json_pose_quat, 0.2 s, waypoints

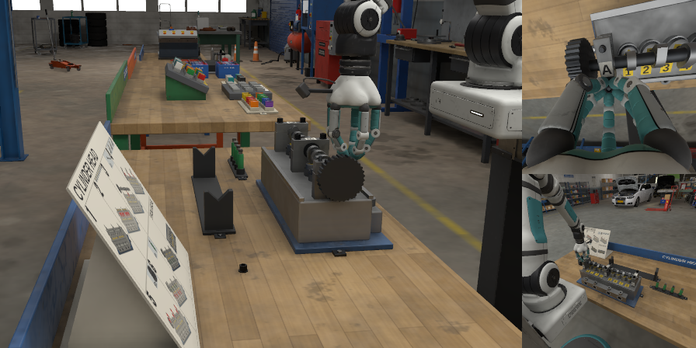R 453 181 191, 2 7 -100, -89 -45 -5, 11, tips 0 -14 147, 12 -3 148, 7 10 147, -8 10 147, -13 -3 147. Base. Camera 825 1316 466, -16 -95 -26, -99 17 1
{"arm": {"position": [0.453, 0.181, 0.191], "rotation": [0.036, -0.852, 0.522, 0.008], "gripper": 0.011, "thumb": [0.000, -0.014, 0.147], "index": [0.012, -0.003, 0.148], "middle": [0.007, 0.010, 0.147], "ring": [-0.008, 0.010, 0.147], "little": [-0.013, -0.003, 0.147]}, "base": [0.000, 0.000, 0.000]}

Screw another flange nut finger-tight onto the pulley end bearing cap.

{"arm": {"position": [0.453, 0.181, 0.192], "rotation": [0.039, -0.885, 0.464, 0.004], "index": [0.012, -0.003, 0.147], "middle": [0.007, 0.011, 0.145], "ring": [-0.008, 0.010, 0.146], "little": [-0.014, -0.004, 0.147]}}
